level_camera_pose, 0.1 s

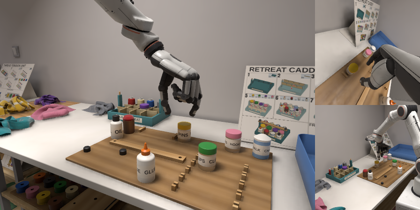R 73 165 625, -1 100 1, 97 1 -25, 36, tips 21 26 176, 21 107 178, 9 62 105, -14 57 93, -30 56 84. Base. Camera 298, 0 23 97, 100 1 0
R518541406499600501597501475036t500500500i500500500m500500500r500500500l500500500 B500500500

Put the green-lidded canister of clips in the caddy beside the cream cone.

R523542394500600500597500474037
